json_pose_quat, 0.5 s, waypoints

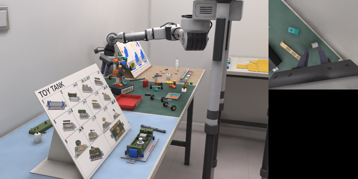R 821 -235 68, 24 6 -97, 83 -53 17, 32. Base. Camera 4 1473 520, 33 -90 -28, -94 -34 1
{"arm": {"position": [0.821, -0.235, 0.068], "rotation": [0.034, 0.865, 0.486, 0.120], "gripper": 0.032}, "base": [0.000, 0.000, 0.000]}

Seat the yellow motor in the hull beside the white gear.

{"arm": {"position": [0.837, -0.237, 0.028], "rotation": [0.029, 0.847, 0.517, 0.121]}}
